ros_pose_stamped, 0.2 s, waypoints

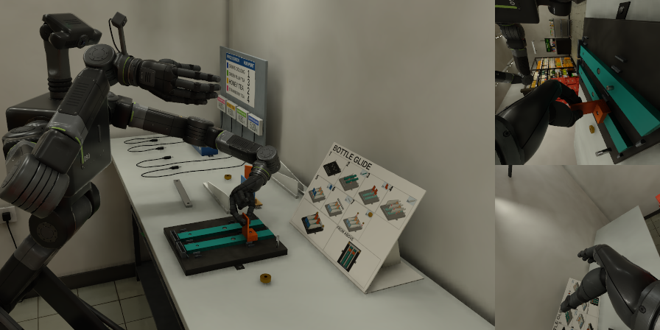R 467 -246 548, 83 54 -11, 54 -84 -8, 96, tips 15 -12 123, 21 106 124, 4 106 125, -13 107 122, -28 104 102. L 532 -10 83, 27 -71 -65, 91 40 -6, 0, tips 13 -42 124, 23 -56 125, 6 -55 125, -10 -43 56, -22 -42 51. Base. Camera 688 -1245 721, -12 93 -35, 99 13 2
right_pose: {position: {x: 0.4668, y: -0.2460, z: 0.5476}, orientation: {x: -0.721, y: -0.182, z: -0.632, w: 0.217}}
right_gripper: {position: 0.0960}
right_thumb: {thumb_x: 0.0149, thumb_y: -0.0120, thumb_z: 0.1231}
right_index: {index_x: 0.0211, index_y: 0.1056, index_z: 0.1242}
right_middle: {middle_x: 0.0039, middle_y: 0.1063, middle_z: 0.1253}
right_ring: {ring_x: -0.0125, ring_y: 0.1067, ring_z: 0.1216}
right_little: {little_x: -0.0282, little_y: 0.1044, little_z: 0.1022}
left_pose: {position: {x: 0.5318, y: -0.0102, z: 0.0834}, orientation: {x: 0.487, y: 0.767, z: -0.250, w: 0.335}}
left_gripper: {position: 0.0000}
left_thumb: {thumb_x: 0.0127, thumb_y: -0.0425, thumb_z: 0.1236}
left_index: {index_x: 0.0227, index_y: -0.0557, index_z: 0.1253}
left_middle: {middle_x: 0.0061, middle_y: -0.0555, middle_z: 0.1252}
left_ring: {ring_x: -0.0100, ring_y: -0.0431, ring_z: 0.0558}
left_little: {little_x: -0.0219, little_y: -0.0419, little_z: 0.0509}
base: {forward: 0.0000, left: 0.0000, turn_left: 0.000}

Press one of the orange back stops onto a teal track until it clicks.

right_pose: {position: {x: 0.4679, y: -0.2461, z: 0.5474}, orientation: {x: -0.721, y: -0.183, z: -0.632, w: 0.216}}
left_pose: {position: {x: 0.5336, y: -0.0072, z: 0.0687}, orientation: {x: 0.487, y: 0.771, z: -0.243, w: 0.329}}
left_gripper: {position: 0.0002}
left_thumb: {thumb_x: 0.0210, thumb_y: -0.0833, thumb_z: 0.0976}
left_index: {index_x: 0.0188, index_y: -0.0336, index_z: 0.1146}
left_middle: {middle_x: 0.0043, middle_y: -0.0337, middle_z: 0.1125}
left_ring: {ring_x: -0.0101, ring_y: -0.0434, ring_z: 0.0556}
left_little: {little_x: -0.0213, little_y: -0.0410, little_z: 0.0515}
base: {forward: 0.0000, left: 0.0001, turn_left: 0.000}
